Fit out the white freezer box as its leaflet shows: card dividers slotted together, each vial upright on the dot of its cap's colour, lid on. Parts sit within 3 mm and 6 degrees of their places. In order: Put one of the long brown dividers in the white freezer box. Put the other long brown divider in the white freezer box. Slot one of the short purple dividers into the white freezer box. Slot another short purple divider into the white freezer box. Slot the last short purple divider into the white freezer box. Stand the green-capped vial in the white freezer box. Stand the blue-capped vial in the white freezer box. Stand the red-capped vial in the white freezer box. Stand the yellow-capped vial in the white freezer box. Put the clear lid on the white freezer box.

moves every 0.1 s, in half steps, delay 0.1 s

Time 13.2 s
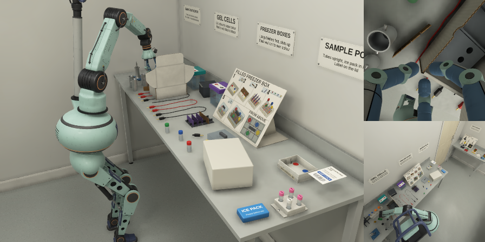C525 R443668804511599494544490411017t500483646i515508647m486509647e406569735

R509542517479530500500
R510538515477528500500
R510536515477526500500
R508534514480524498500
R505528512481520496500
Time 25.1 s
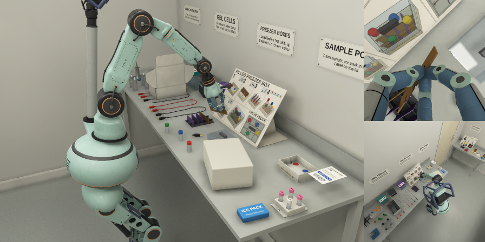C525 R545668634536593510430534436000t500492646i505504646m495504646e457556609

B502461500
B502461500
B503461500
B503462499
B502463499
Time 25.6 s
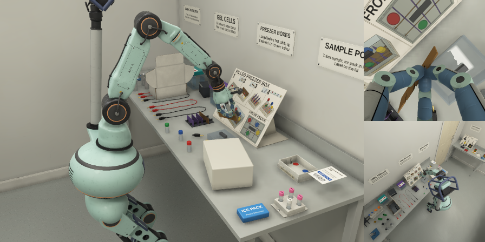C525 R554668614536593510430534437000t500492646i505504646m495504646e466556590

B502464500
B502465500
B502466500
B502467499
B502469499
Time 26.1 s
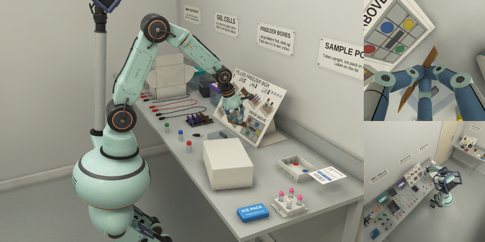C525 R562668597536593510430534437000t500492646i505504646m495504646e474556573

B502470500
B502472500
B501473500
B501475499
B501477500
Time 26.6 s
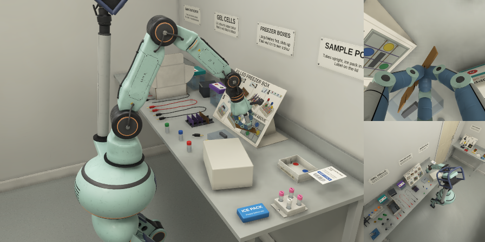C525 R569668582536593510430534437000t500492646i505504646m495504646e481556559

B502479500
B501480500
B501482499
B501484500
B501486500
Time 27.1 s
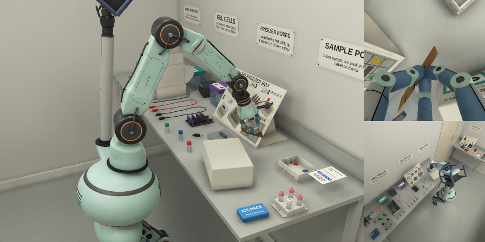C525 R574668572536593510430534437000t500492646i505504646m495504646e486556549

B501489500
B501491500
B500493500
B500494500
hold
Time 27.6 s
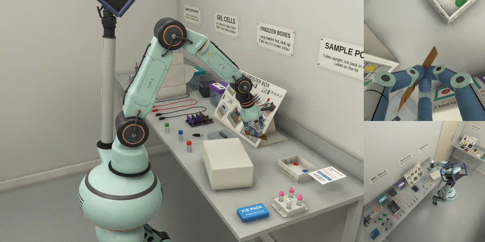C525 R576668567536593509430534437000t500492646i505504646m495504646e488556545

hold
hold
hold
hold
R504500498
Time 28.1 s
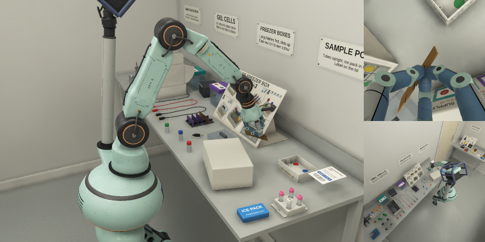C525 R576668567536593509430534437000t500492646i505504646m495504646e488556545

R519504488500504504500
R540506475501508510500
R561510462501512514500
R575512451501514519500
R585516445500516521500
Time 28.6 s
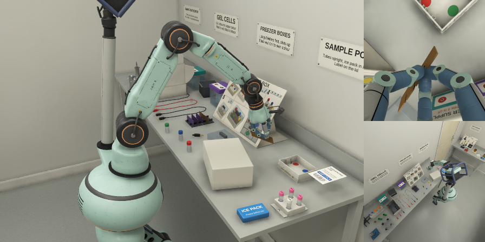C525 R586669560528596508423528442000t500492646i505504646m495504646e500563544

R589516443500518521500
R591518442498520520500
R590518444498518520500
R580522449497516517500
R566524457496514514500
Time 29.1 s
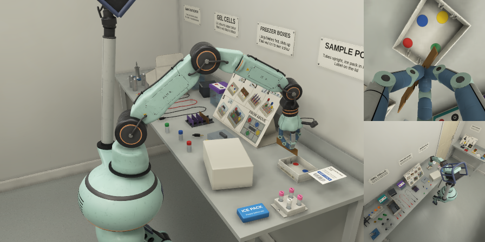C525 R609674545509599504411510456000t500492646i505504646m495504646e524586539

R549526468498512511500
R534524481498508508500
R517514491498504503500
hold
R500498500
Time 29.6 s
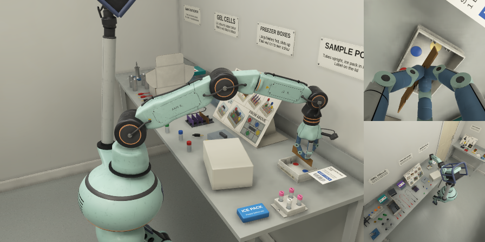C525 R619680539501600502407501463000t500492646i505504646m495504646e533601537

hold
R503502499
R502514501498500499500
R500524500497498498500
R499522502
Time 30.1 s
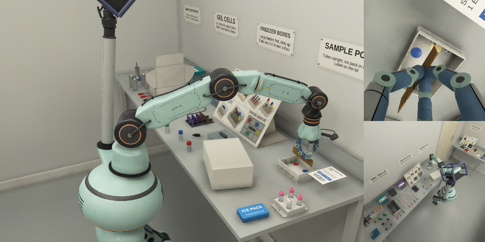C525 R619682539502600501407502463000t500492646i505504646m495504646e533601537

R500514500
R500508500
R501504498
R501502498
hold
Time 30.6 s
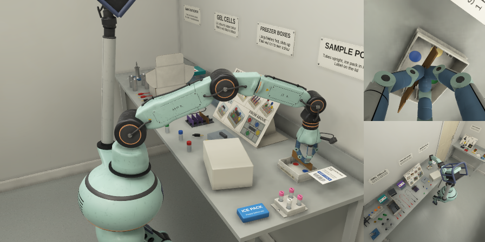C525 R619685538502600500408502462000t500492646i505504646m495504646e533602537

hold
R500502500498500499500
R500502500495500497500
R499502502494500499500
R498504503494500499500
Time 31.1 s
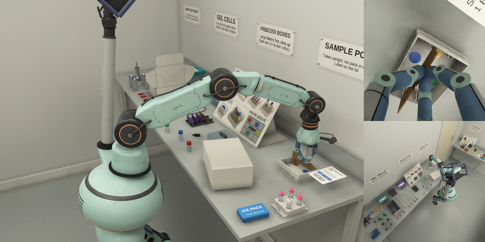C525 R619685538503600497408502462000t500492646i505504646m495504646e533601538

R501506503
R499508502498500499500
R500512500
R500514500
R500516500
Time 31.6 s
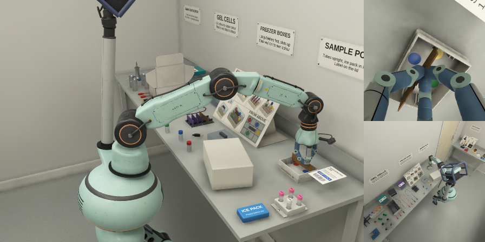C525 R619688539504600495408502462000t500492646i505504646m495504646e533602539

R500516500
R500516500
R500516500
R500512500
R500510500
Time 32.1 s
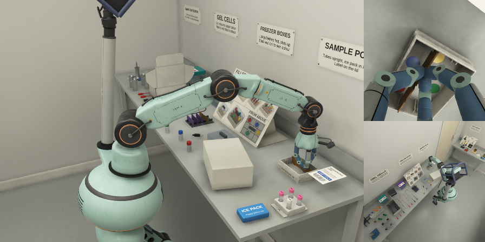C525 R619692539504600495408502462000t500492646i505504646m495504646e534603539

R500506500
R500504500
hold
hold
hold
Rt500511494i487492491m513492491
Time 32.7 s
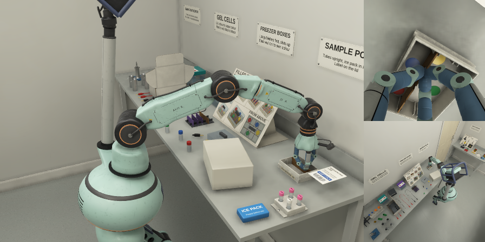C525 R619693539504600495408502462000t500492646i505504646m495504646e534604539

Rt500499500i499500500m501500500
Rt500498500i502501500m498501500
Rt500496500i503502500m497502500
Rt500493499i507503499m493503499
Rt500493500i507503500m494503500
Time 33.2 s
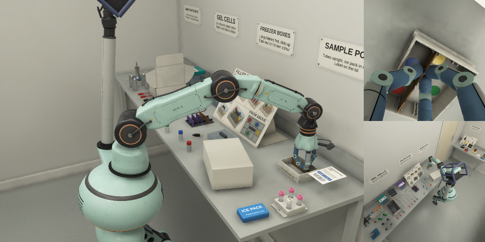C525 R619693539504600495408502462007t500487646i509507646m491507646e534604539

Rt500496500m495502500
Rm497501501
R500490500
R500472500
R499460502499494495500
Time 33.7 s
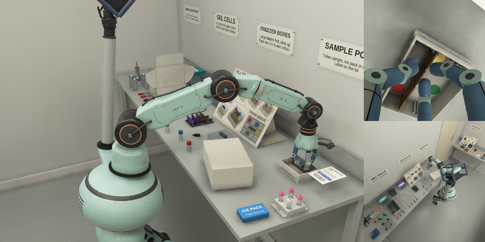C525 R619690539504600495408502462018t500483647i514509647m486509647e533603539

R496456502501486487500
R493452508501480482500
R489448512500474479500
R483448522499470481500
R476450530498466483500
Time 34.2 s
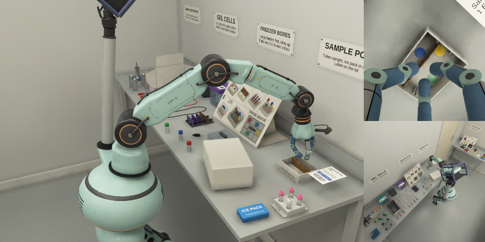C525 R617677542521598498419516444018t500483647i514509647m486509647e523585540

R470456540496464486500
R464468551495466488500
R461482556497464489500
R457490558496464491500
R456494560495464493500
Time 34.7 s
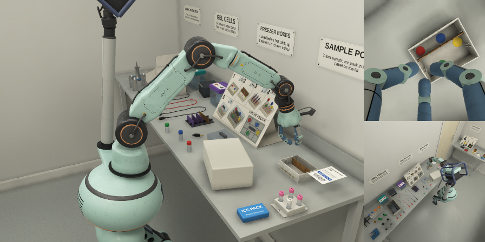C525 R607669555532595503444522420018t500483647i514509647m486509647e510571544

R456498565493462492500
R457502563493462492500
R455500562494464494500
R456500560494464494500
R457500563494464494500
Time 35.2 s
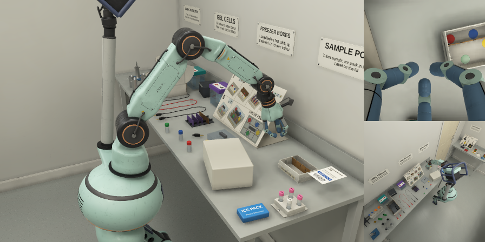C525 R595669573537592509477519404018t500483647i514509647m486509647e501565549

R457500563494464494500
R455500562493464496500
R454500564493462496500
R457500563493462496500
R457500563493464496500
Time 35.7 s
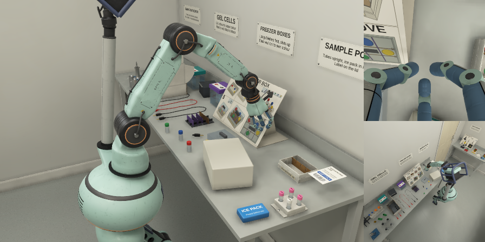C525 R583669590537591515512512401018t500483647i514509647m486509647e495561553

R457500563493464496500
R456500565493462496500
R456500565493462496500
R454500564492464498500
R454500564492464498500
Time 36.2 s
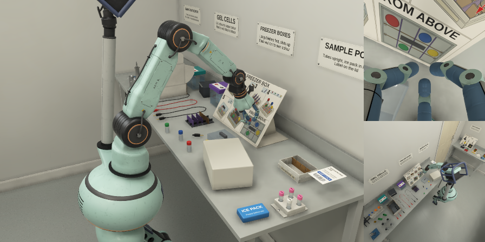C525 R571669608535591521545503411018t500483647i514509647m486509647e491560557

R456500565493462496500
R457500563493462496500
R457500563490462497500
R456500565490464497500
R457500563492464498500
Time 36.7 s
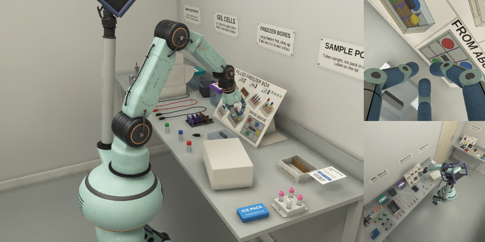C525 R559669625530592524573494432018t500483647i514509647m486509647e488561562

R458500566491462499500
R457500563491462499500
R457500563491464499500
R456500565491464499500
R457500563489464498500
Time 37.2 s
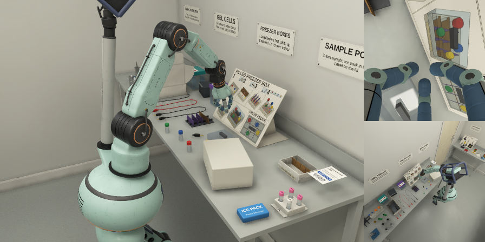C525 R547669643523594525592488462018t500483647i514509647m486509647e487563570

R460500562489464498500
R460502562490462501500
R460506562490464501500
R459512559490464501500
R460520558487464502500
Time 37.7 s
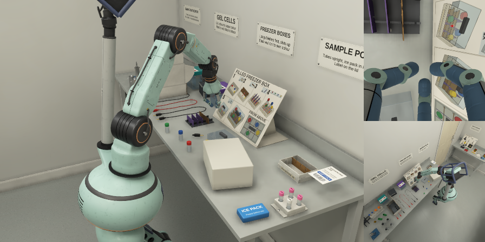C525 R535670659515597521599485497018t500483647i514509647m486509647e486569581

R465528553486464504500
R469536549485466505500
R472542544484468507500
R477540535484472507500
R483538525483476509500
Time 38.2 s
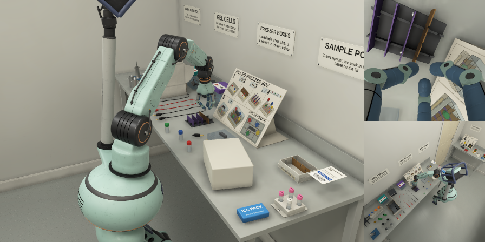C525 R527680672505599509595492529018t500483647i514509647m486509647e488583595

R490530517484482507500
R493524512487486506500
R496514507493490505500
R498506503
hold
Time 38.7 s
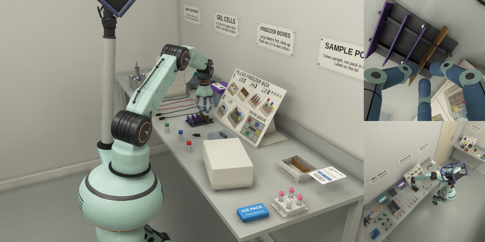C525 R525685674500600500591500540018t500483647i514509647m486509647e489592602

hold
R501514505500504500500
R502530508
R502534508500504500500
R501528503
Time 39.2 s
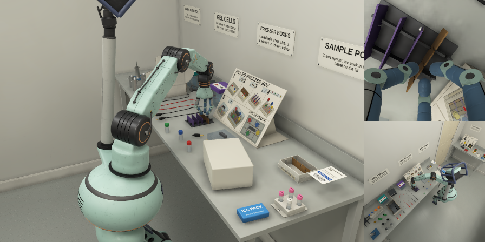C525 R525690676500600500592500538018t500483647i514509647m486509647e490595603

R500516500
hold
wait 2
Rt500505500i496497500m504497500
hold
Rt500505500i496497500m505497500
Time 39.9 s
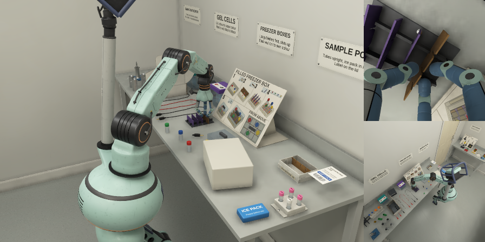C525 R525692676500600500593500538013t500485647i513508647m487507647e490596604

Rt500505500i495497500m505497500
Rt500505500i495497500m505497500
Rt500501500i495497500m505497500
Rt500502499i498499499m502498499
Rt500510495i489493493m511493493
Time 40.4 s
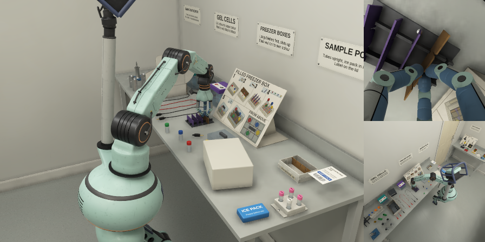C525 R525692676500600500593500538003t500489647i507505648m493505648e490596604

Rt500518490i481488485m520488485
Rt500522486i475485479m525485478
R500490500i476485480m524485479
R500474500t500521487i476485480m524485480
R501456498504500498500
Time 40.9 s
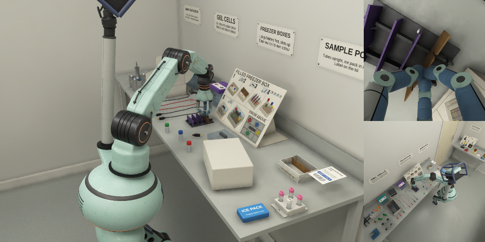C525 R525691676500600500593500538000t500492646i505504646m495504646e490595603

R503446495511500493500
R511440481519500488500
R522438462524500486500
R535446439523500483500
R548464421519500483500
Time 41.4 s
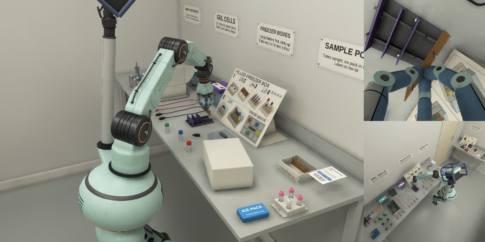C525 R528676670509598515592486537000t500492646i505504646m495504646e487576589

R555482409515500486500
R557494408510500487500
R558498407505500487500m523484481
R559500405503502488500
R558500407502502489500
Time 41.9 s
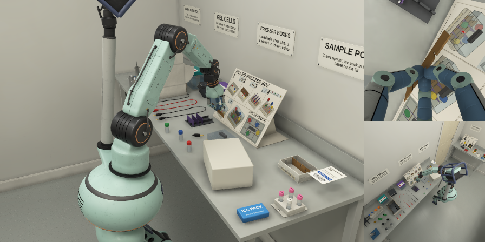C525 R544672646522594526589470534000t500492646i505504646m495504646e487564571

R559500409500502488500
R559500409497502489500
R558502407496502491500
R558500407495502493500
R557500408494502494500
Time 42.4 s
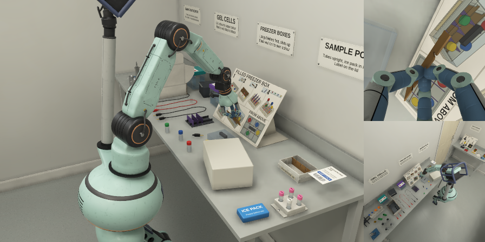C525 R560672621531592525586462533000t500492646i505504646m495504646e489561560

R558500411491502495500
R560500408490502497500
R559500409490502497500
R559500409489502498500
R559500409488502500500
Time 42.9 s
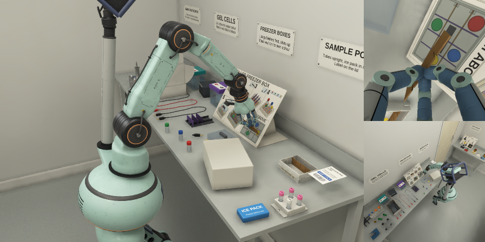C525 R576672595535592518585461535000t500492646i505504646m495504646e494561554

R560500408489502503500
R559500409489502503500
R560500408488502505500
R559500409488502509500
R560502408489502512500m522483481
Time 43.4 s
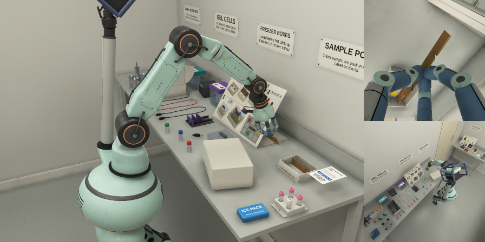C525 R593672570531595508587468537000t500492646i505504646m495504646e504567548

R562508409489502515500
R561518410490502517500
R554528423490502522500
R540534442490500525500
R527532465492500521500
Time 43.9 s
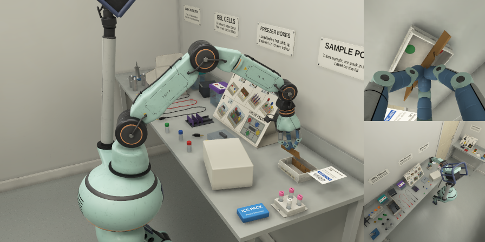C525 R607677547514599498592488538000t500492646i505504646m494503646e521582542

R517526478494500518500
R510516487496500511500
hold
hold
hold
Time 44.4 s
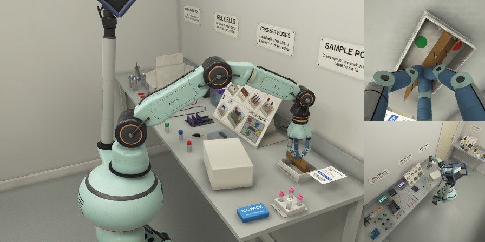C525 R610681542502600495592500539000t500492646i505504646m494503646e527591541

hold
R501506498
R500512496
R499512497498500499500
R500510500t501520487i476484479m521483481
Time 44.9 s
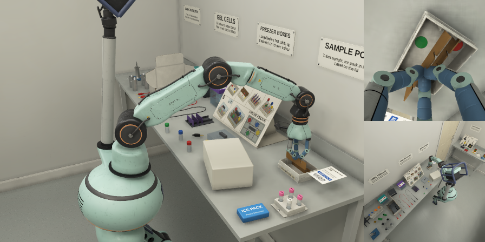C525 R610683542503600495592500539000t500492646i505504646m494503646e527591541

R500508500
R500506500
R499504502
hold
R501500503502500501500
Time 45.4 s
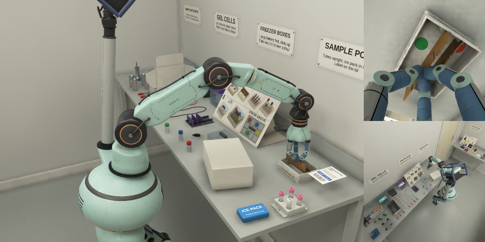C525 R610685542503600494592500539000t500491646i505503646m494503646e528592541

R500500500504500500500
R501502498504500500500
R501504498505500503500
R501506498505500503500
R501508498505500503500
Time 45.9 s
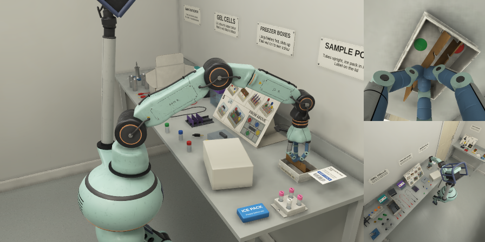C525 R611685542501600498592500539000t500491646i505503646m494503646e528593540

R500510500
R500512500t501521487m521483482
R500512500
R498514499
R498516499
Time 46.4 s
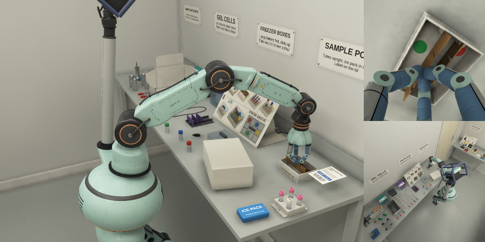C525 R611688542501600499592500539000t500491646i505503646m494503646e529595539

R500518500
R500516500t501521487i476483478
R500512500
R500508500
R500506500
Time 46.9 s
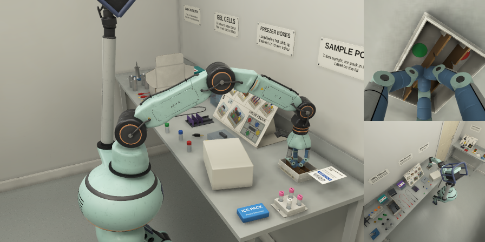C525 R610692542501600499592500539000t500491646i505503645m494503646e530596539

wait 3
Rt500511494i487491490m511491492
Rt500499500i499500500m501500500
Rt500498500i502501500m498501500
Rt500496500i503502500m497502500
Rt500493500i507503500m493503500
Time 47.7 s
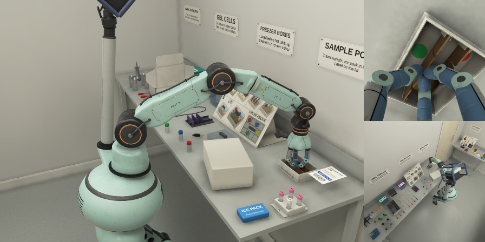C525 R611693542501600499592500539003t500489647i507505646m493505647e530597539

Rt500493500i507503500m493504500
Rt500497500
hold
R500490500i502501501
R500474500501500498500
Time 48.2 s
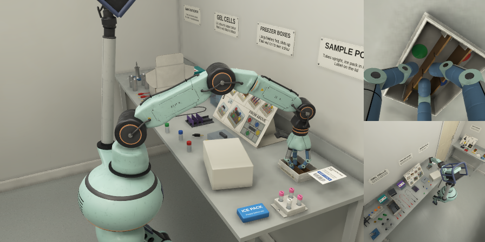C525 R610693542500600499592500539017t500483647i514508646m486509647e530596539

R499460502501500491500
R493454508501500482500
R480448523502500476500
R462444545504500472500
R450454566506500473500
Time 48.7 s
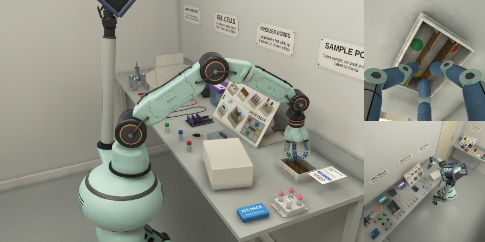C525 R608681545515599501591486539018t500483647i515509647m485509647e518579541

R442472580506500478500
R439488585506498485500
R436496590509498489500
R436500588509498492500
R436500588508498493500
